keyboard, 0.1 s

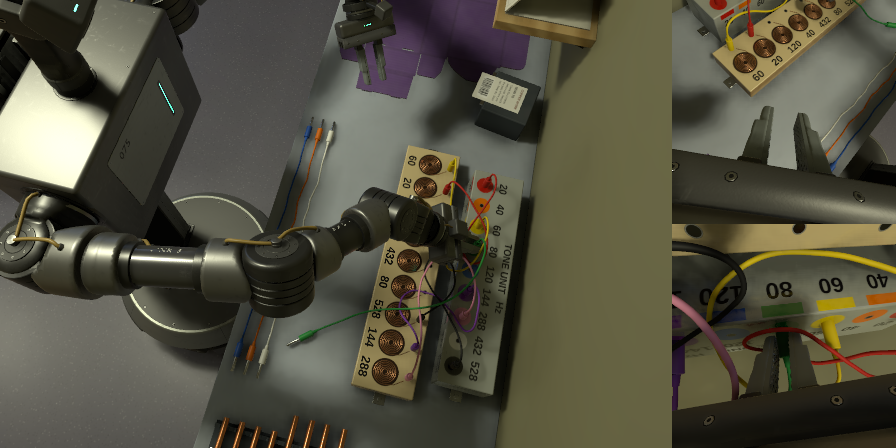R 286 1040 358, 75 66 0, -1 0 100, 12. L 83 925 690, 23 74 -63, -94 0 -34, 22. Base. Camera 1138, 0 93 36, 100 0 0

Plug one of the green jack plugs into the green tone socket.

R> f2 x12
